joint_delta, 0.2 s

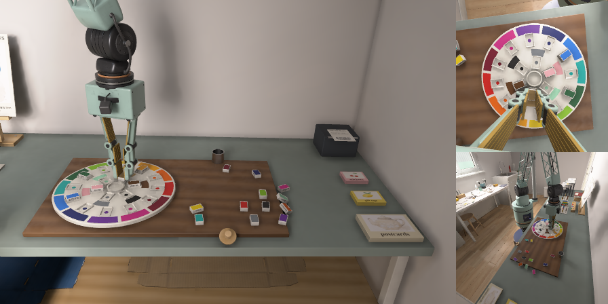R joints -5 29 127 0 24 -20, 618 47 57, 0 0 -100, -42 91 0, 18. Torso joints 51. Base. Camera 68 -699 566, 72 53 -45, 61 -79 5

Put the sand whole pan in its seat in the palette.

R500502502500495500494 B500500500
